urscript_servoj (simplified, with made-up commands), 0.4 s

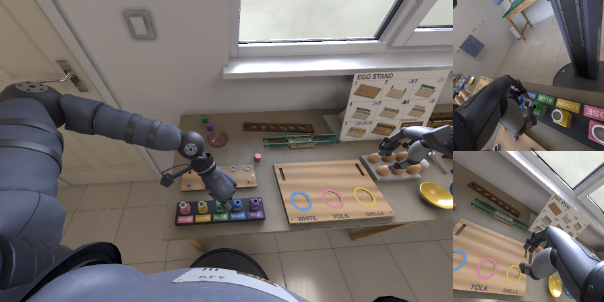R joints 82 93 -75 128 73 -65 39, 439 -381 1033, 0 0 -100, 100 0 0, 29, tips 15 25 124, 23 69 125, 6 69 125, -10 40 66, -22 39 59. L joints 91 40 -118 121 111 -40 -61, 314 61 867, 0 -2 -100, 54 84 -2, 7, tips 18 -31 107, 19 -61 108, 7 -45 63, -10 -43 56, -22 -42 51. Torso joints 693. Base. Head 9 53. Camera 124 11 1397, 60 9 -79, 15 -99 0
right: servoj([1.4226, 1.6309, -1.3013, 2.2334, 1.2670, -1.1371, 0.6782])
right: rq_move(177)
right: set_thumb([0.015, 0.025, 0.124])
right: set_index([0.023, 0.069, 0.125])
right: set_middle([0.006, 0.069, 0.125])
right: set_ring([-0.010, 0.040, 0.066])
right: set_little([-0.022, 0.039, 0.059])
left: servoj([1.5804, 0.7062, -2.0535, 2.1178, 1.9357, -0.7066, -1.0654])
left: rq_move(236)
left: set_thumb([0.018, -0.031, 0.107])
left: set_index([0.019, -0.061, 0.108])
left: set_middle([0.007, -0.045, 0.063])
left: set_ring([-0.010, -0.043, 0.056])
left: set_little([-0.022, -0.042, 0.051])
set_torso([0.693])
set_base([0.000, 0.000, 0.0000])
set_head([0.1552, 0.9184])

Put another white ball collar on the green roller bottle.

right: rq_move(178)
right: set_little([-0.021, 0.039, 0.059])
left: servoj([1.5288, 0.7137, -2.0586, 2.0954, 1.9089, -0.6751, -1.1093])
left: rq_move(255)
left: set_thumb([0.018, -0.036, 0.104])
left: set_index([0.020, -0.054, 0.105])
set_base([0.000, 0.000, -0.0003])
